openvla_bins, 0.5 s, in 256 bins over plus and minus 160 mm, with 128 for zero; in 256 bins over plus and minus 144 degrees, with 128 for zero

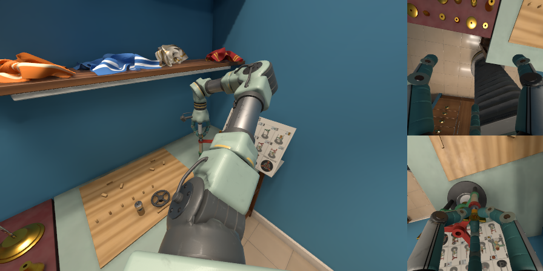R -16 -3 749, 0 85 53, 4 -53 85, 15, tips 0 -17 146, 12 7 145, -14 8 146. L -423 271 148, 0 85 53, 10 -53 84, 142, tips 0 82 147, 71 -41 147, -71 -41 147. Base. Head -84 32. Camera 634, 0 -85 -53

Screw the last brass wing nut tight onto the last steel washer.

128 136 133 128 128 128 1 128 128 128 128 128 128 128 128 128 128 128 128 128 128 128 255 128 128 128 128 128 128 128 128 128 128 128 128 128 128
